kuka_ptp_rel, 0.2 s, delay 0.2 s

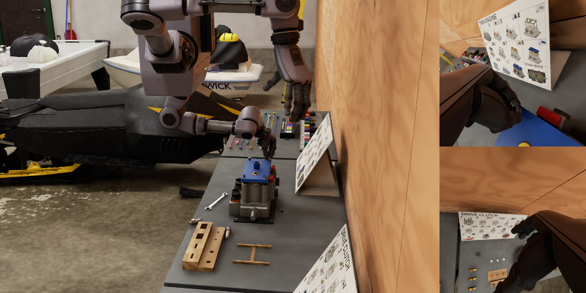R joints 1 118 97 -71 82 -137, 377 -456 1452, -40 23 -89, 71 -54 -46, 96, tips 15 -12 123, 26 105 124, 5 106 125, -16 106 122, -40 102 103. L joints -29 4 115 -31 -71 69, 278 373 997, 0 0 -100, -50 -87 0, 5, tips 15 -37 124, 21 -58 125, 5 -56 125, -12 -43 56, -28 -40 51. Torso joints 698. Base. Camera 432 -1629 1753, -17 93 -33, 99 17 -2

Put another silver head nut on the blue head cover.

L: PTP_REL {A1 -3.69, A2 5.19, A3 2.11, A4 7.42, A5 7.73, A6 -10.56}
L: GRIP(0.0)
